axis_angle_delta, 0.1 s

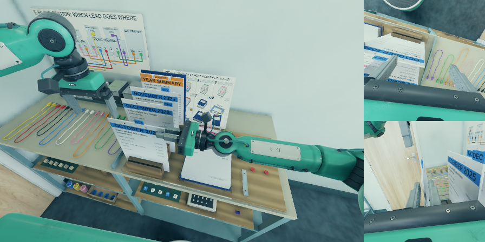R 457 136 293, 9 100 0, 100 -9 0, 17. L 435 324 379, 0 0 -100, 0 100 0, 110. Base. Camera 136 14 680, 70 11 -70, 16 -99 0

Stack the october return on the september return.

right position: 0.0 0.0 0.0; gripper: 0.0
left position: 0.0 0.0 0.0
base: 0.0 0.0 0.0
